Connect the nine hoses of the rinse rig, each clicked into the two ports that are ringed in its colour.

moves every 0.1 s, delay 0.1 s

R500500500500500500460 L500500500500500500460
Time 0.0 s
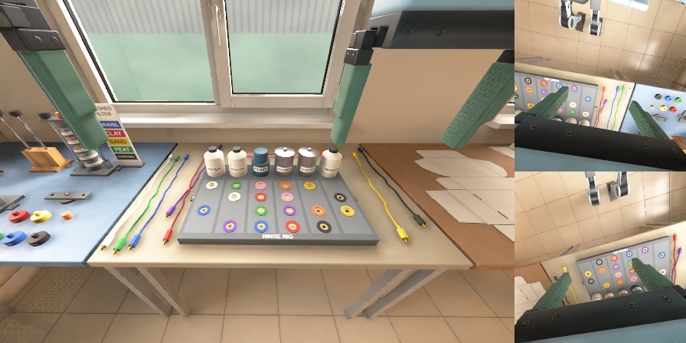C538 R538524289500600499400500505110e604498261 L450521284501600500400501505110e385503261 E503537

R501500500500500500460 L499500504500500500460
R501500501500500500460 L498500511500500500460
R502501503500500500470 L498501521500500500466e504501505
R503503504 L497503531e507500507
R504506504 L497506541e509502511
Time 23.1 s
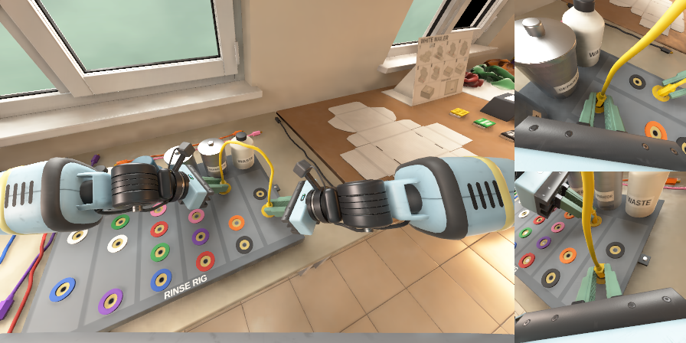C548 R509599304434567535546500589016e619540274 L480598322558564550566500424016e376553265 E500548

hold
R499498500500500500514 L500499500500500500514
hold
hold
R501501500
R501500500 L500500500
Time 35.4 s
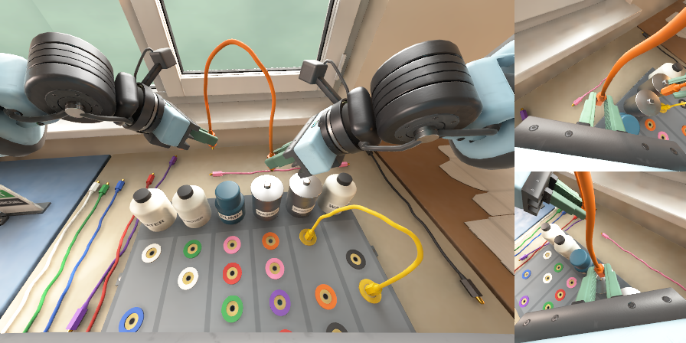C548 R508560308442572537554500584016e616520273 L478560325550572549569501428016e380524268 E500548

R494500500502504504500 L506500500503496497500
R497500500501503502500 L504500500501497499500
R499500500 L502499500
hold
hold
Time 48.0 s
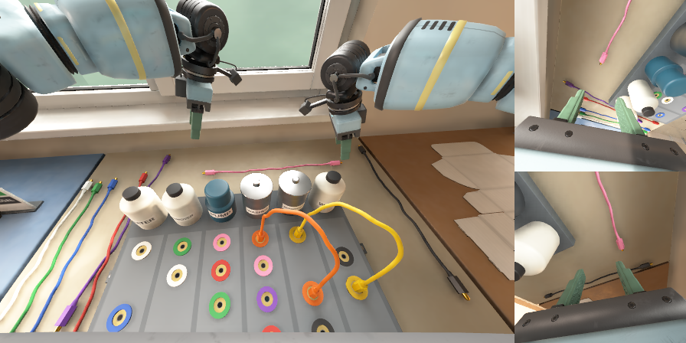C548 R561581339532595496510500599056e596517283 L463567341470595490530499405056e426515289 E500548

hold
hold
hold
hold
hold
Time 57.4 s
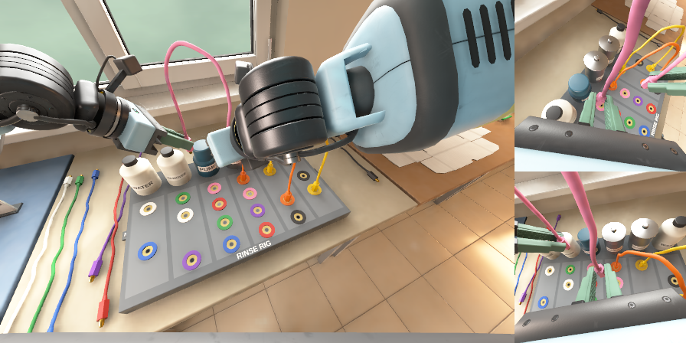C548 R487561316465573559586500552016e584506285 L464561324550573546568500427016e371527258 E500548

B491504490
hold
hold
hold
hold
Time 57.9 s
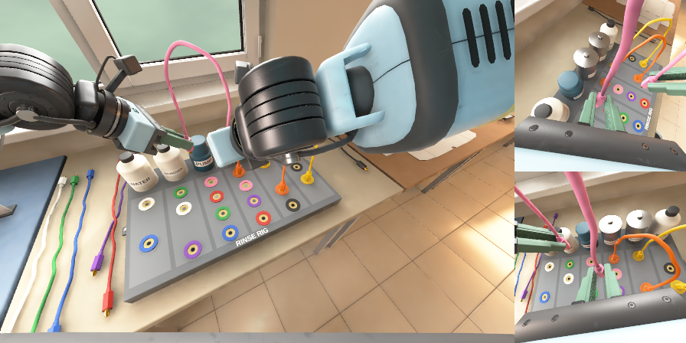C548 R487562316465573559586500552016e583506283 L464562324550573546568500426016e370526257 E500548

hold
hold
hold
hold
R499503500501501501500 L502503500501499499500
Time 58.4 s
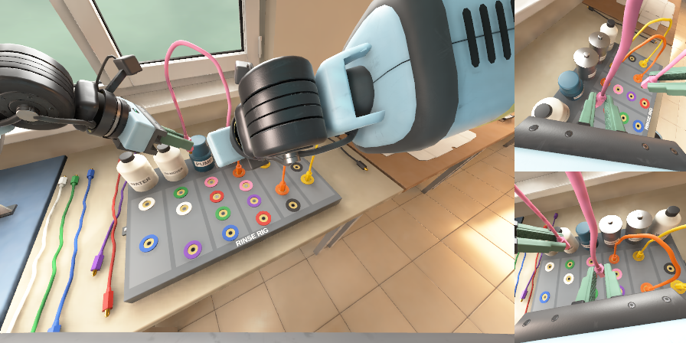C548 R487561316465573559586500552016e583506284 L464562324550573546568500426016e371527257 E500548

R498507501503503502500 L504507501502498498500
R498516502504505502500 L507515501503498497500
R501525504504507502500 L509523502504497497500
R506533508502506501500e496519509 L508532504503497498500
R511538512501503500500e502522508 L505537507
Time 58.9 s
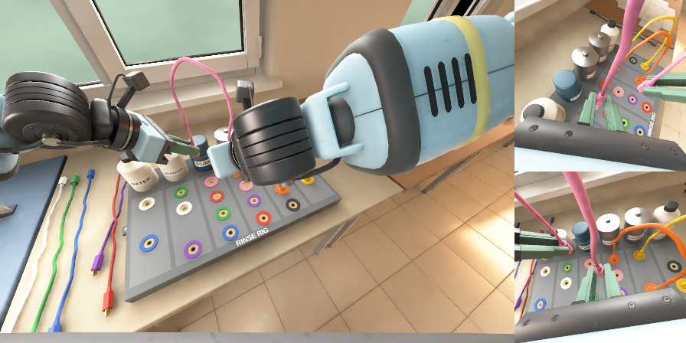C548 R487568317467569565589500545016e580510287 L467568324551569551570500429016e371530259 E500548

R512536513e505521506 L502535507
R511532512500501500500e507520505 L499530506
R509525510e506515503 L498524504
R507519508 L499518503
R506512506 L499512502
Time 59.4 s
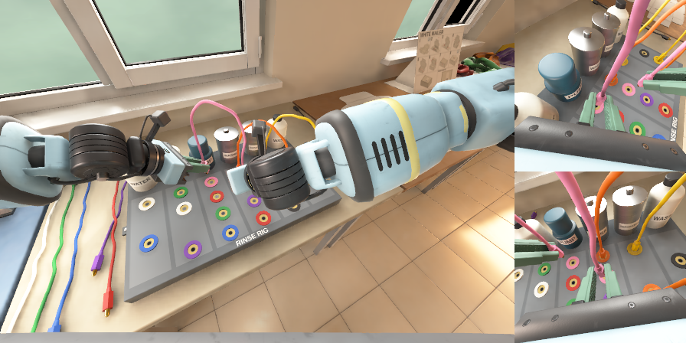C548 R492586323469568566591500542016e582520289 L468585327551568552571500430016e372537261 E500548

R504507504 L500507502
R502504502 L500504501
hold
hold
hold
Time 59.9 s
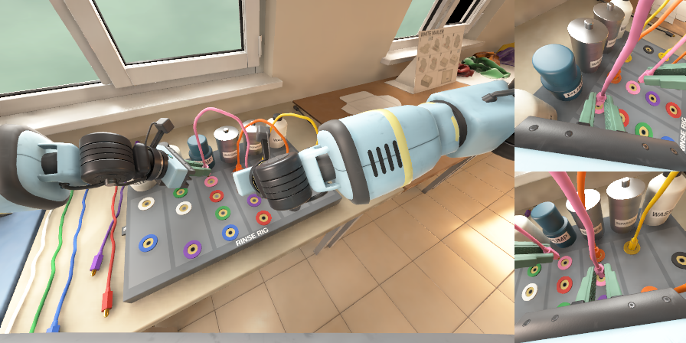C548 R494589325469568566591500542016e584523290 L468588328551568552571500430016e373539262 E500548

R498503499 L501503500e501499501
R496506499500500501500 L502506500e503499503
R496508500 L502509500499500501500
R497510500499500501500 L502510500
R498509500 L502510500
R499508500 L501509500
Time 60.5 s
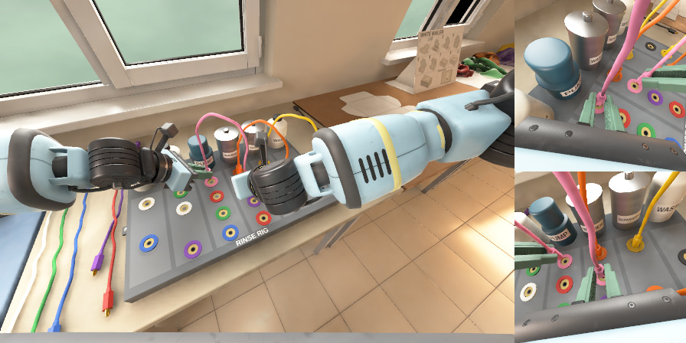C548 R493593324468568566591501542016e582526291 L469592328551569551571500430016e374540263 E500548

R500507500 L500507500
R500506500 L500506499
R500505500 L500505500
R500505499 L500505500
hold
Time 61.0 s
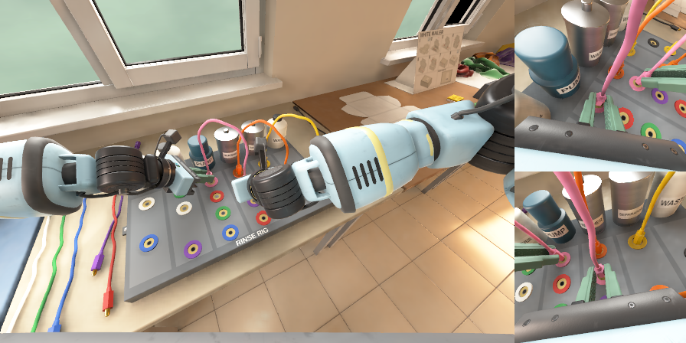C548 R492596325468568566591502542016e582529292 L469596328551569552571500430016e374542264 E500548

hold
hold
R500507500 L499507500
R500511499 L499511499
R501513499 L499514499
R501516499e498505501 L499514499
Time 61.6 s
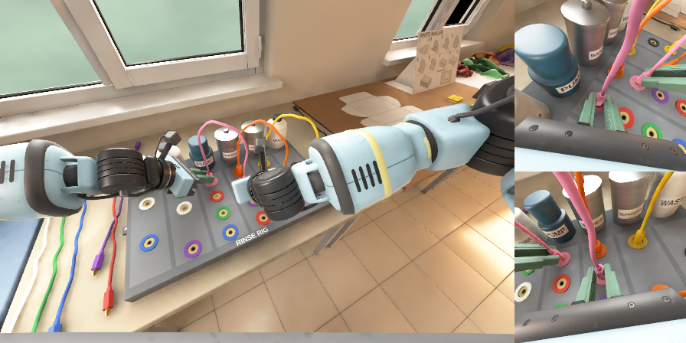C548 R492597325468567567591501542016e582530292 L469597329551568553571501430016e374543264 E500548

R501517499e498507501 L499517499
R500520499e497509502 L498520499
R501523499e497510502 L498522499e502506503
R501524499e497509502 L498523498
R501522498 L498524498
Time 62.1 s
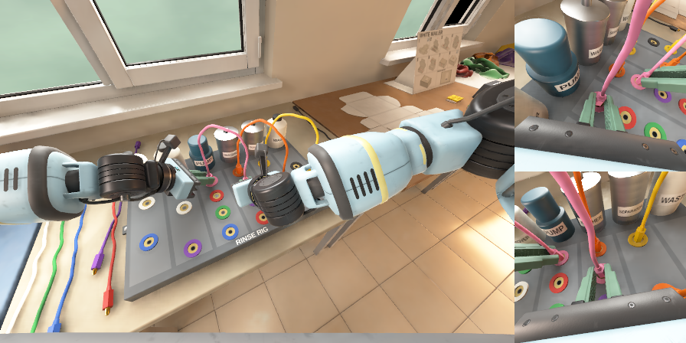C548 R492598325467565569591501542016e582532293 L469598329552566554571501430016e373544264 E500548

hold
hold
R500515499 L499516499
R500509500 L499509500
R500504500 L500504501
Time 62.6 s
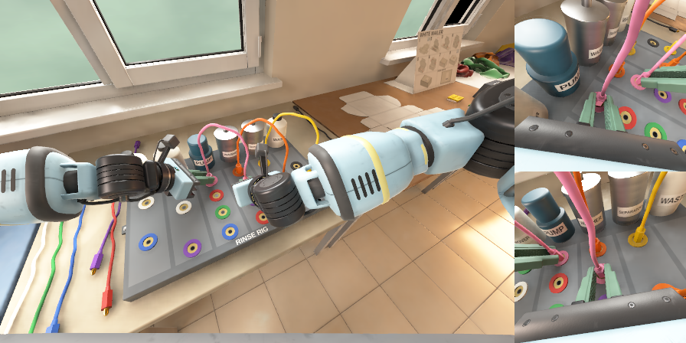C548 R492597325467565569591501542016e582531293 L469597329553566554571501430016e373544263 E500548

R499500500 L501499501
R499499500
L500498500
hold
hold
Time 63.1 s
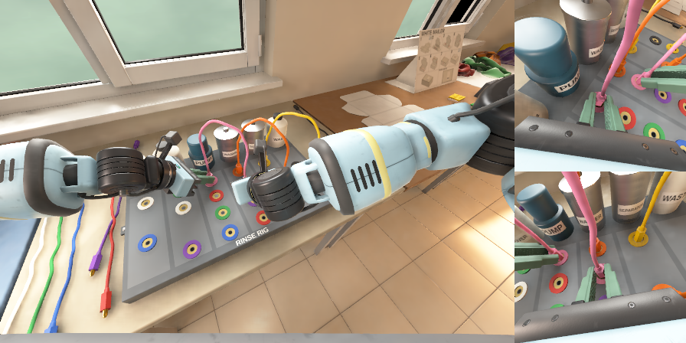C548 R492597324468568566591501542016e582529291 L469597328551569551571500430016e374542264 E500548

L500500500
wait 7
R500499500500500501514 L500500500500500500514
hold
hold
hold
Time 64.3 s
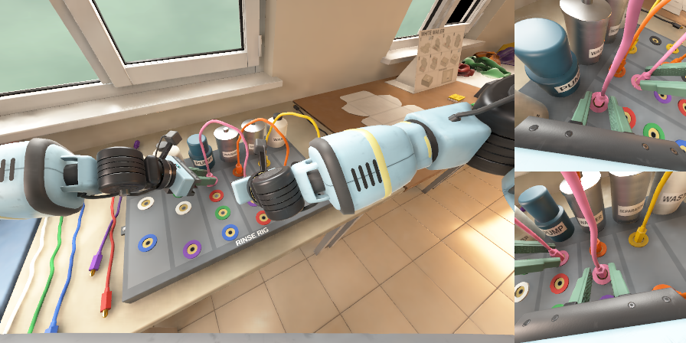C548 R492597324468568566591502542030e582529291 L469596328551569551571500430030e374542264 E500548

R501501499 L499500499
R502499495 L496495496
R505497490 L493488492
R508494484 L488481487
R510492478 L483475483
R512489473 L479467479
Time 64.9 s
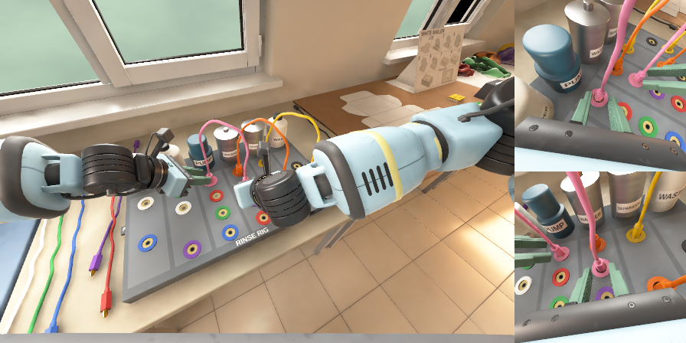C548 R494596320468568566591502542030e584529291 L466592325551569551571500430030e371540260 E500548

R513487472 L479462478499501501500
R510487479497500498500 L483461485497505503500
R507489488493501497500e501478495 L488464494495509505500e498481490
R504493495491502496500 L492473501494513506500
R503495497490502495500 L493483505493515508500
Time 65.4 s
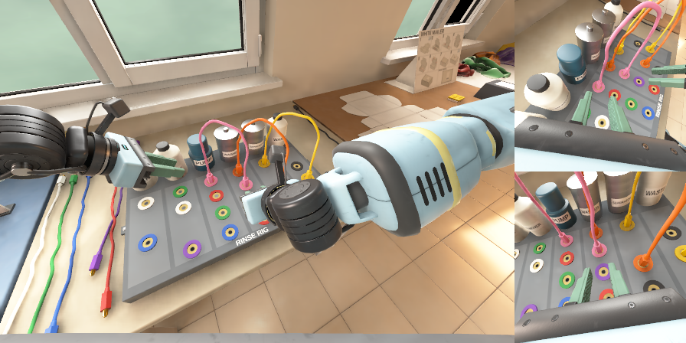C548 R500589309470572563591502542030e589523288 L456572316551573546567501425030e364533247 E500548

R503497498490502495500 L493491507493516509500
R503498498490502496500 L493495508494516509500
R503500497489502496500 L492497509495515509500
R503500496489502496526 L491499510496515510526
R503500495490502496500 L491500512496515510500
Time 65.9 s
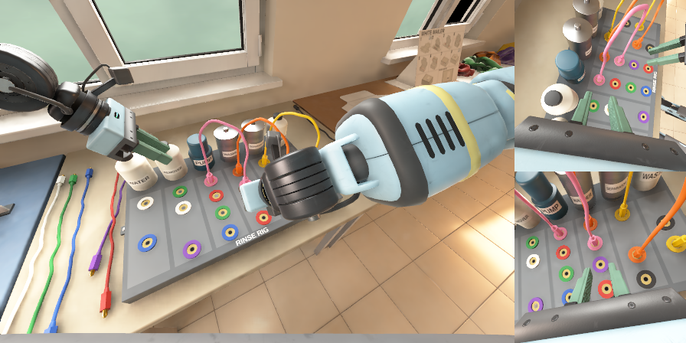C548 R502587307478584549593502538030e588517287 L452567320548585523543500410030e369528255 E500548

R503500495490502496500e497493499 L491500514496515511500
R502500493490502496500 L491500516497515511500
R502500492490502496500 L491500517498515511500
R501501490490502496500 L491500518499515511500
R500500490490502496500 L492500520499515511500
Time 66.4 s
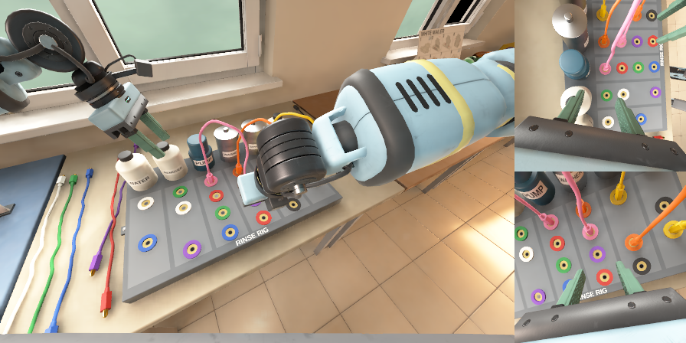C548 R503587303487594533594502534056e586515287 L447567328534594505515500401056e378525266 E500548

R499500489490502496500 L493500522500515511500
R498500487489502497500 L494500523501515511500e525490518
R497500486489502497500 L495500523501515511500
R495500486490502497500 L496499524502515511500
R494501486490502496500 L498500525502515511500
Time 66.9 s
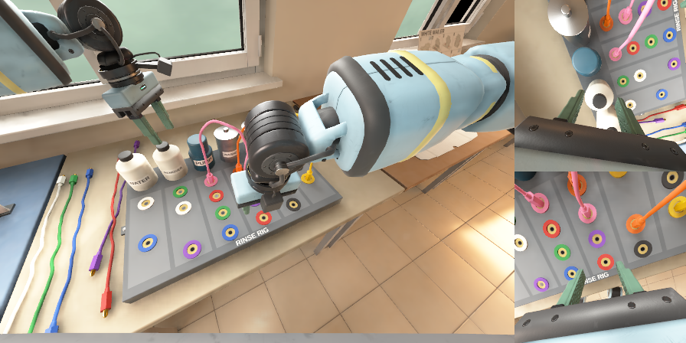C548 R502587297494599514595502530056e582516288 L444567340515599498486500401056e392521277 E500548

R492500485490502496500 L499500525503515511500
R491500484489502497500 L501500526504515510500
R490500484489502497500 L502499526504515510500
R489500485490502497500 L504499525505515510500
R487500485490502497500 L505500525506515510500
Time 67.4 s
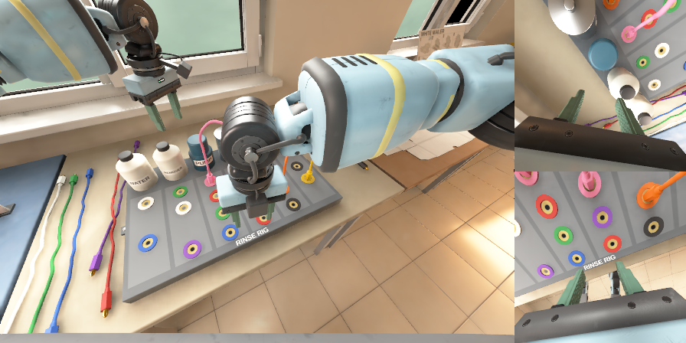C548 R498588288501600494596501526056e574518290 L444567354495600502459500409056e407519285 E500548

R486501485489502497500 L505501524506515510500
R486501486489502498500 L506502523506515509500
R486501487490502498500 L508503522507515508500
R486502487490502498500 L509505521508515508500
R485502488489502498500 L508507519508515508500
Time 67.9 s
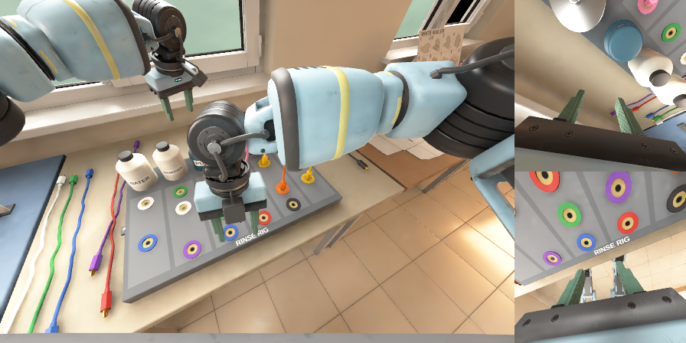C548 R491588281505597475597501523056e565523292 L447568366481597517434500424056e419520289 E500548

R486502490489502498500 L508507517508515508500
R488502492491502498500 L507507514507514506500
R490502493492502498500 L506507511506512505500
R493502495494501498500 L505507508506509504500
R495502497495501499500 L504506505505507503500
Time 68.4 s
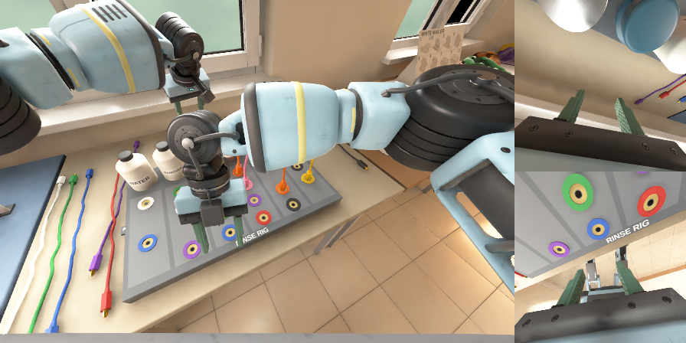C548 R484589275508590457598501519056e557529293 L451572375476590536417500444056e422521290 E500548

R497501498496501500500 L502504503503505501500
R498501499 L501502502502503501500
hold
hold
L500500500
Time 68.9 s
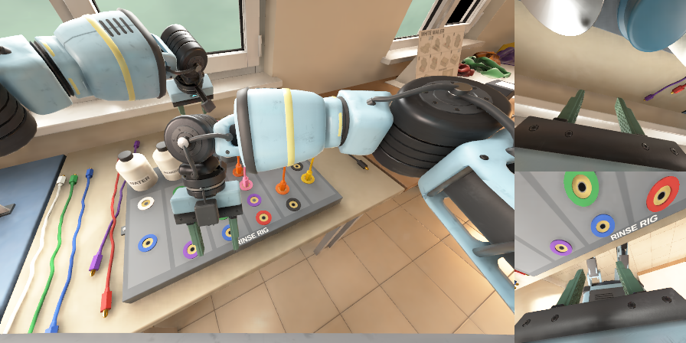C548 R482589274508587452598501518056e555531293 L453574376476587543413500451056e420522290 E500548

B500502501
B499506505
B497513509
R499500499500500499500 B496519514
R498500499 B495525518
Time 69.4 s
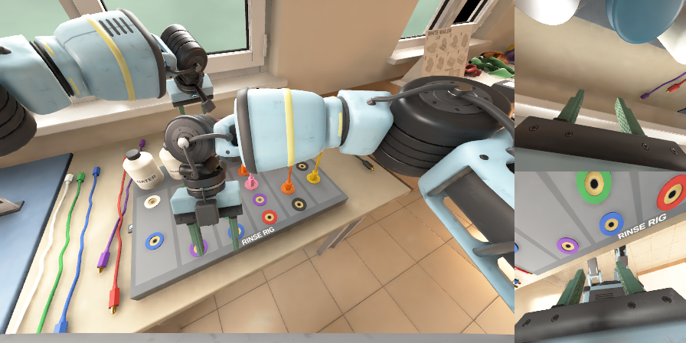C548 R482589274508587452598501518056e556531293 L452574376476587543413500451056e421522291 E500548

B494529521
B493532523
L500500500 B493534524
B493534525
B493534525
